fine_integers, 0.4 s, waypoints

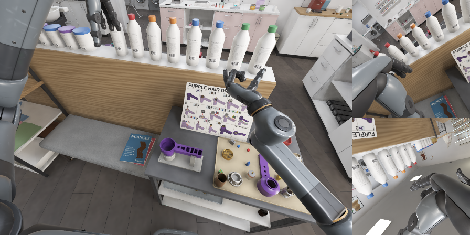R 599 -172 1354, 89 -18 41, 28 94 -18, 71, tips 17 -13 122, 29 105 124, 6 44 75, -13 40 67. L 562 251 1471, 0 0 -100, -100 0 0, 96, tips 17 13 122, 29 -106 123, 6 -107 125, -18 -107 121. Base. Camera 128 8 1625, 66 7 -75, 10 -99 0
59930,-17150,135390,13,11553,-3573,7081,1690,-1293,12186,2896,10494,12351,560,4381,7514,-1311,4030,6660,56161,25060,147070,22203,-22208,-7,9600,1684,1263,12196,2906,-10597,12349,560,-10689,12459,-1799,-10703,12099,0,0,0

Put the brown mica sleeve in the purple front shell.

56824,-26034,120274,10284,18109,-897,7139,1683,-1259,12197,2905,10594,12351,560,4342,7526,-1306,4069,6677,56179,25065,147095,22210,-22210,-8,9600,1684,1262,12196,2906,-10597,12349,560,-10689,12459,-1799,-10703,12099,-1,-1,-10
